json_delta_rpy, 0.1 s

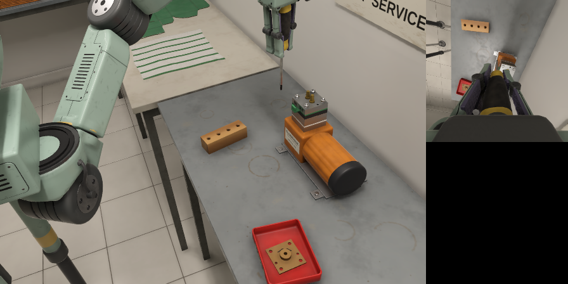R 728 113 289, -1 0 -100, 97 25 0, 24. Base. Camera 375 -552 665, 19 74 -64, 93 -34 -11

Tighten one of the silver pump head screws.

{"arm": {"position": {"x": 6.1, "y": -5.4, "z": -1.7}, "rotation": {"roll": 0.3, "pitch": -0.2, "yaw": 0.5}, "grip": 0.00}}
